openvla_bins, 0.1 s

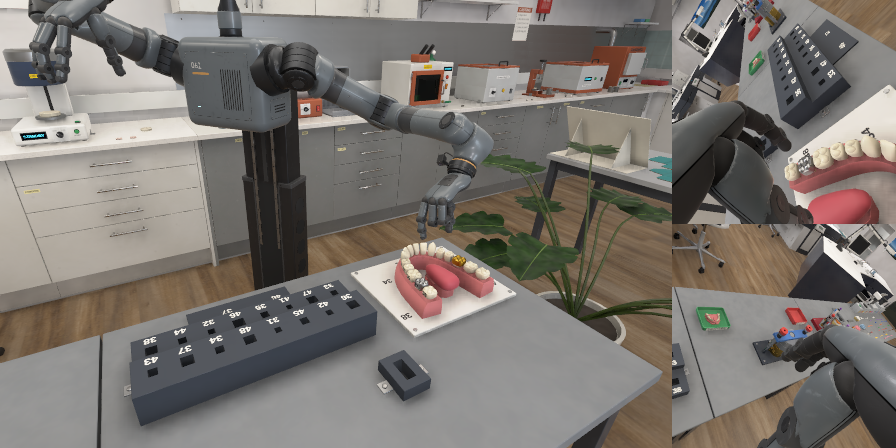R -437 -271 678, -1 90 44, -42 40 -82, 96, tips 17 -13 122, 29 106 123, 6 107 125, -18 107 121. L 240 15 899, 6 97 25, 80 -19 57, 41, tips 17 -7 124, 27 -85 125, 6 -44 75, -13 -40 66. Base. Camera 571, 1 -90 -44

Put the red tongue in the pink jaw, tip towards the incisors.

128 128 128 128 128 128 255 128 128 128 128 128 128 128 128 128 128 128 128 117 117 138 128 128 129 109 128 128 128 128 128 128 128 128 128 128 128 128 128 128 128
